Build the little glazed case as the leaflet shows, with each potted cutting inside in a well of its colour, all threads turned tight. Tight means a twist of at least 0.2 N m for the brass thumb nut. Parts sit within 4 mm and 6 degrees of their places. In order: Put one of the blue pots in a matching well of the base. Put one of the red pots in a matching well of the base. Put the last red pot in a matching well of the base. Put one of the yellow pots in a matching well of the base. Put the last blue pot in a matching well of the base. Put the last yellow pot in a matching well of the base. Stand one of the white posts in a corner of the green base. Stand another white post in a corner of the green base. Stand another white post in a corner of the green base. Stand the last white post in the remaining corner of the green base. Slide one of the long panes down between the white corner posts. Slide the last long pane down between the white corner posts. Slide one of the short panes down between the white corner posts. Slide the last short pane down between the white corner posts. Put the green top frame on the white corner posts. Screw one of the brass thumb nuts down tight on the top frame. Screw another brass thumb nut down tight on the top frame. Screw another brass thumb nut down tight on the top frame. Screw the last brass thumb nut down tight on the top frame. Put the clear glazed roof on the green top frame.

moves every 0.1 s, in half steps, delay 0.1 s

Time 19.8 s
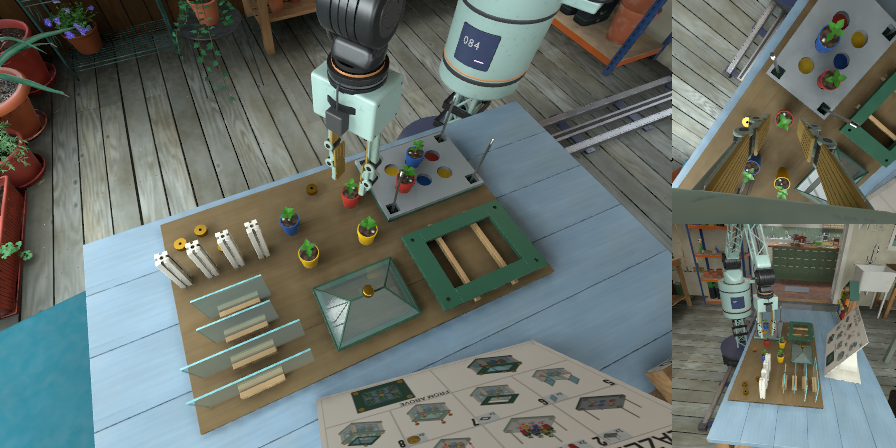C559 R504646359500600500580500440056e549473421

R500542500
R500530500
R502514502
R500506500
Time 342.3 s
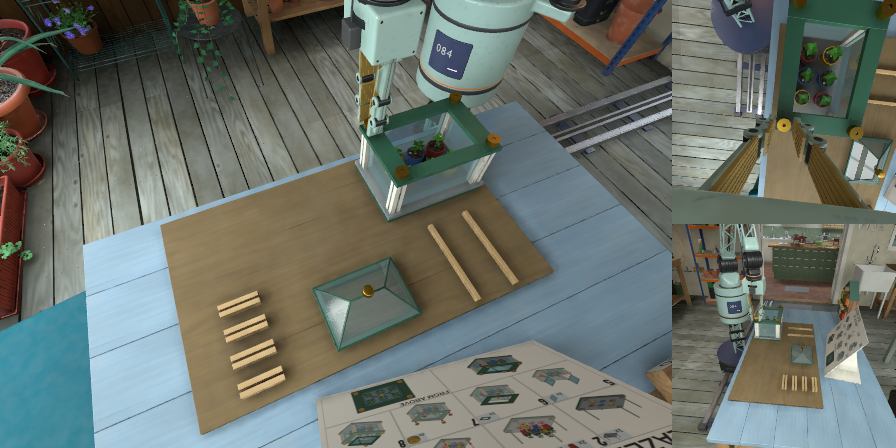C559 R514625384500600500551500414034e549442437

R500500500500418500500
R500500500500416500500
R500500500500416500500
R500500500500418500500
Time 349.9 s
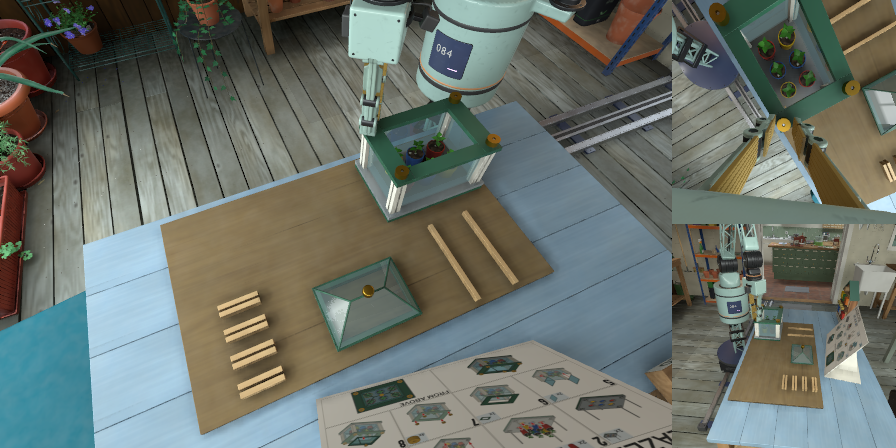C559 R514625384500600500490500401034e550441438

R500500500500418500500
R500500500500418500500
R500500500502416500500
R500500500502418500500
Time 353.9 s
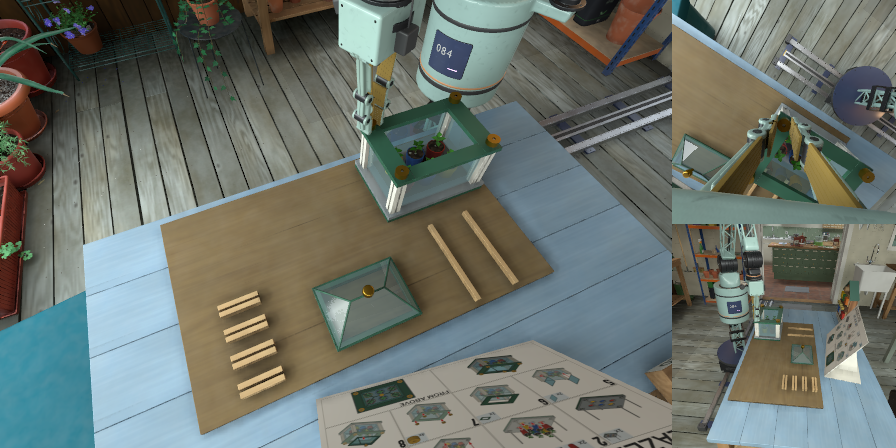C559 R514626385500600500578500563025e550442437

R500500498498582500500
R500500498498582500500
R500500500498582500500
R500500498500582500500
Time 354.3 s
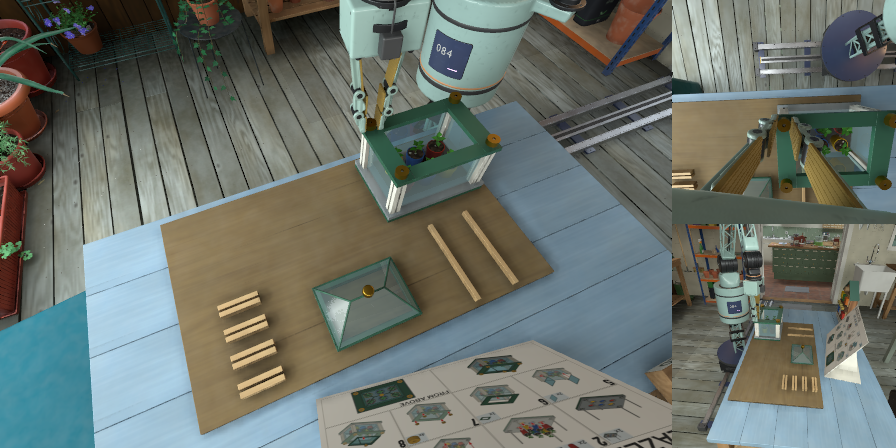C559 R514626385500600500600500507025e550441438

R500500498500584500500
R498498498500584500500
R498498500500584500500
R498498500500580500500
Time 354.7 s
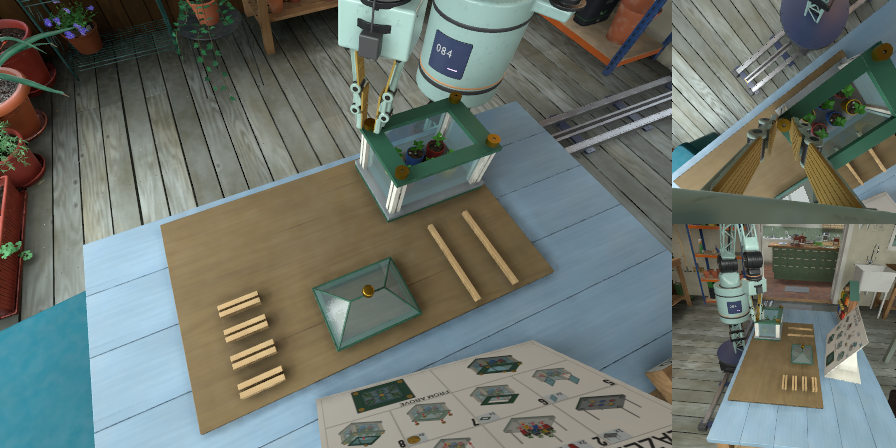C559 R514626385500600500585500448025e550442437

R498498500498574500500
R498498498500568500500
R498498500500566500500
R498498500500566502500
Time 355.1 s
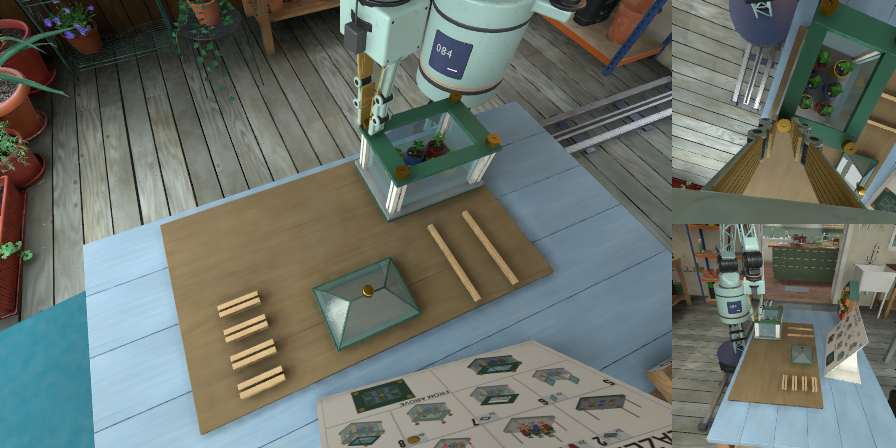C559 R514626385500600501547500412025e549442437

R498498500500566502500
R498498500500566502500
R498498500498564500500
R498498500498564500500
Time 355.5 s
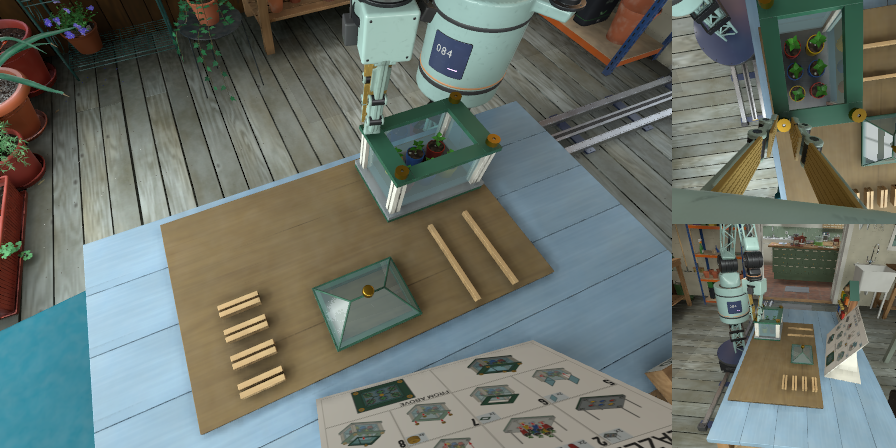C559 R514626384500600501500501400025e550442437

R498498500498566500500
R498498500500564502500
R500500500500486500500
hold
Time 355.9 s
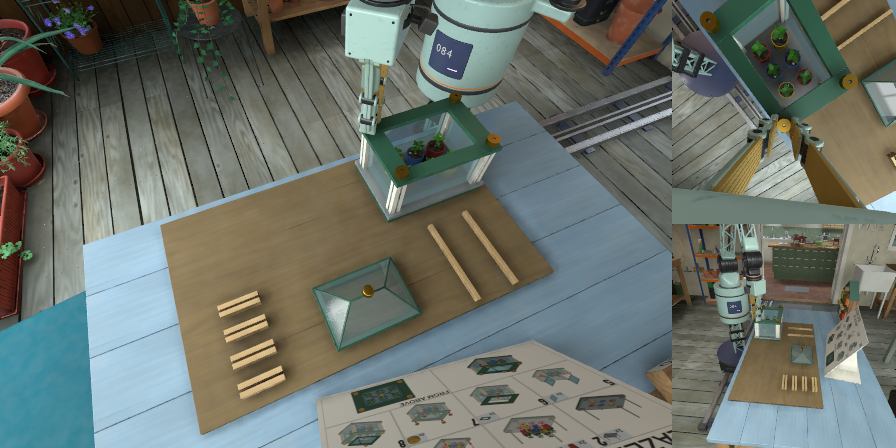C559 R514626385500600500460500408025e550442437

hold
hold
hold
R500500500500524500500
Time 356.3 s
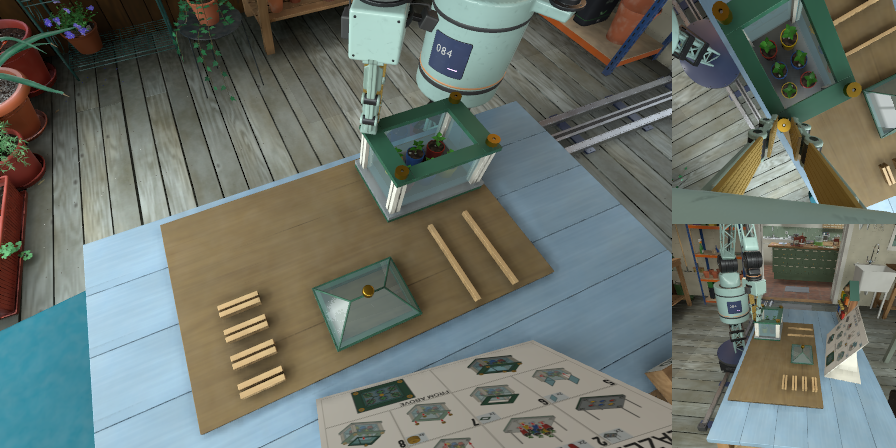C559 R514626385500600500477500403024e549442437

R500500500500546500500
R500500500500538500500
hold
hold
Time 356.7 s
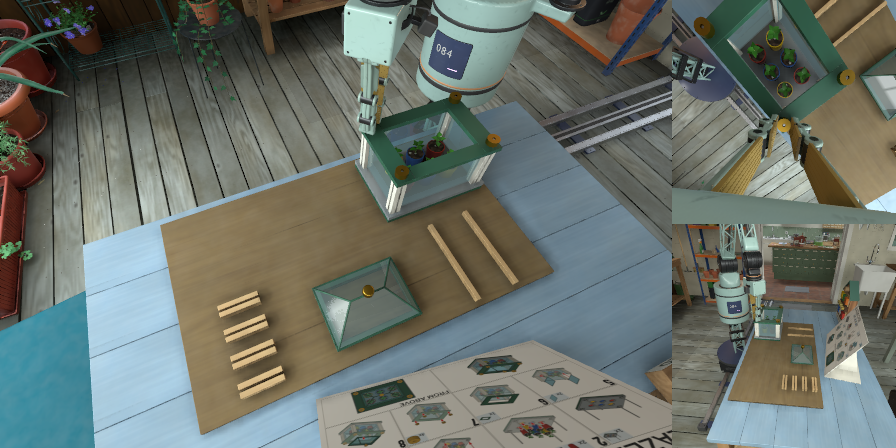C559 R514626384500600500459500409024e549442437

R500500500500504500512
hold
hold
hold
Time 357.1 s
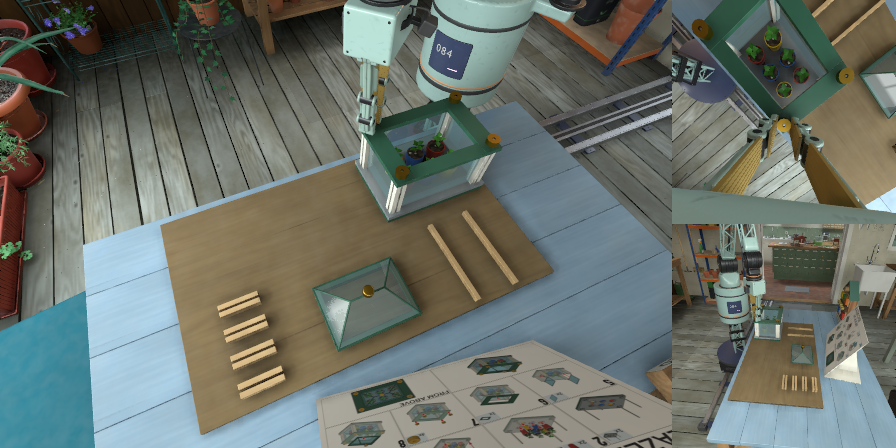C559 R514626384500600500458500409036e549442437

hold
hold
R500496500
R500478498
R500456490500498500500
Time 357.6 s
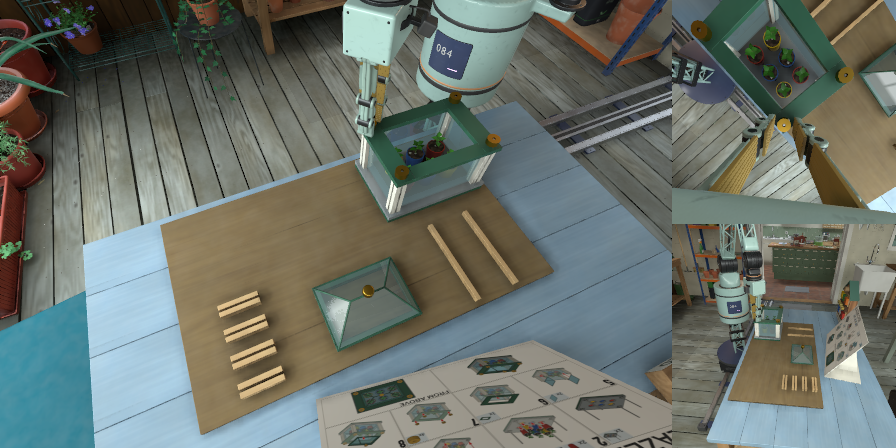C559 R514625384500600500457500410036e550441438

R498444465500490500500
R495444432500482500500
R494458400502472500500
R493470379502466500500
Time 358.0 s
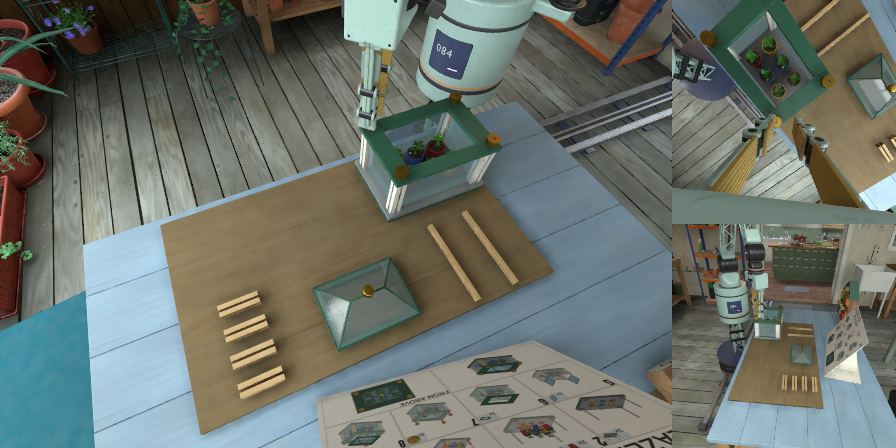C559 R514614375500600500465500406036e554440438

R491484369500464500500
R491490367498462500500
R491498367496462499500
R494504365496462499500
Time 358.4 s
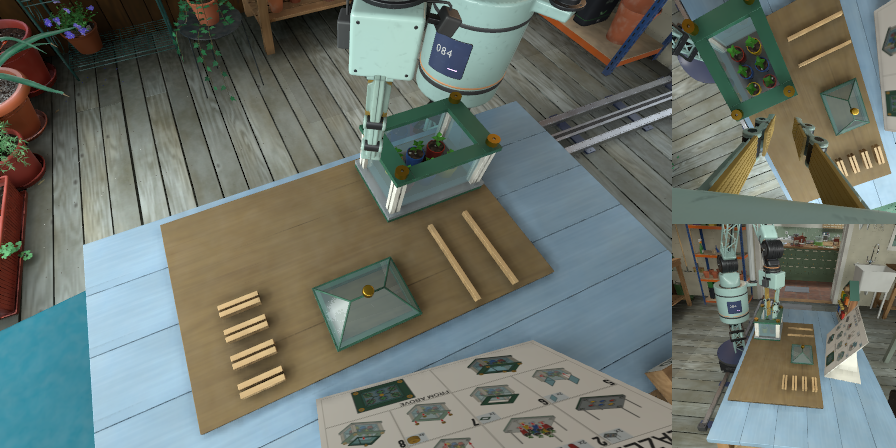C559 R512610348500600502491502400036e553449423

R491510367496462501500
R491518367496462501500
R493534371494464501500
R494550377494466501500
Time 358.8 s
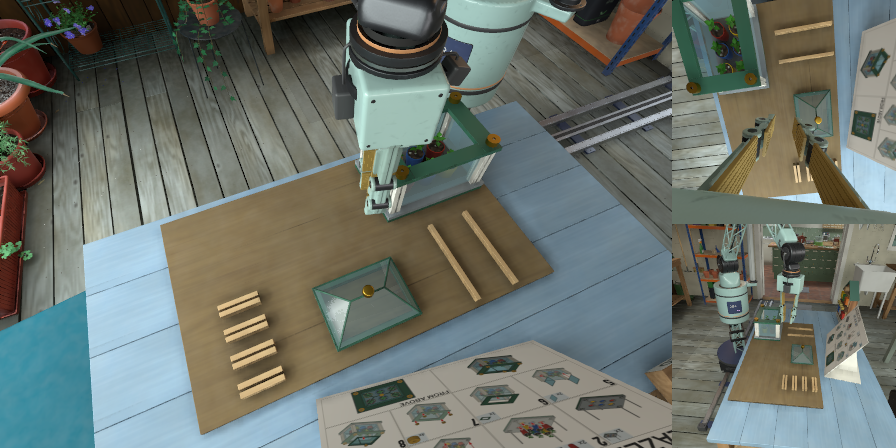C559 R511612321501600503519503402036e551464406

R495570398494472501500
R495586420494478501500
R498588453494486501500
R499578480
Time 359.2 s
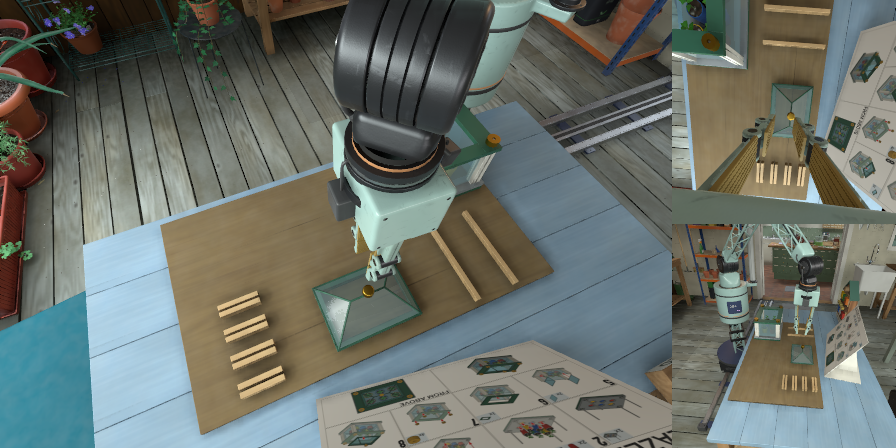C559 R510626302501600503536502407036e548482391

R499562494
R498546500
R500526502
hold
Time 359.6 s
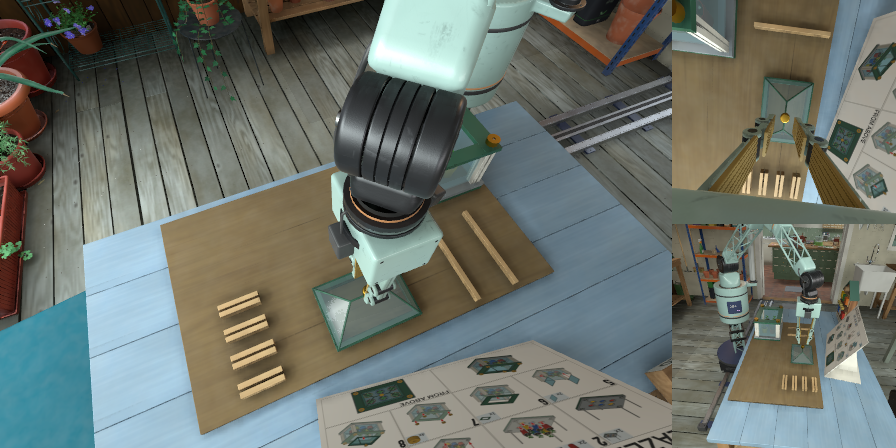C559 R510638300500600501538501407036e547486388

hold
hold
R504516499500498500500
R508530499
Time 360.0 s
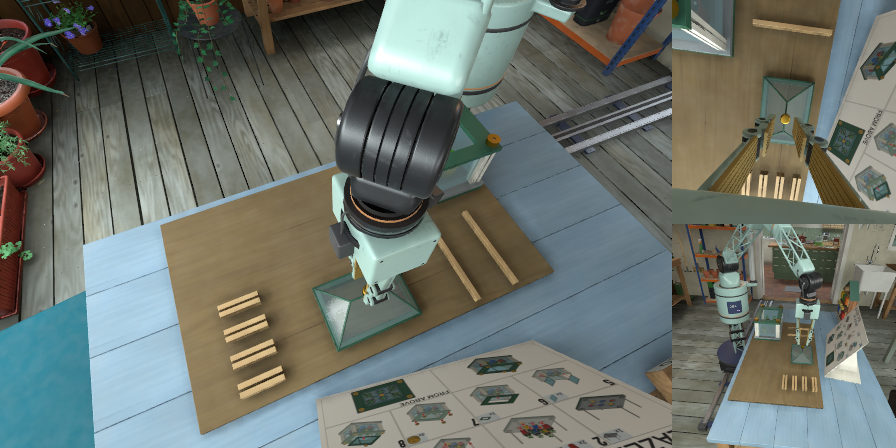C559 R510639300500600500538500407036e547486388

R508538499500498500500
R504530501
R500524500
R500520500
